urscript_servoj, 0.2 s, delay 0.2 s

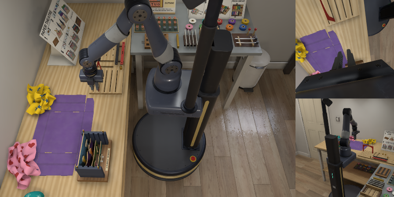R joints -15 28 100 1 50 -79, 440 102 211, 1 1 -100, -100 -5 -1, 16. Torso joints 579. Base. Camera 104 876 1293, 4 -56 -83, -100 -7 0
servoj([-0.2547, 0.4971, 1.7536, 0.0146, 0.8780, -1.3776])
rq_move(218)
set_torso([0.579])
set_base([0.000, 0.000, 0.0000])

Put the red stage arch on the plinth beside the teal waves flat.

servoj([0.0465, 0.5535, 1.7346, 0.0070, 0.8450, -1.6743])
set_base([0.000, 0.000, -0.0001])
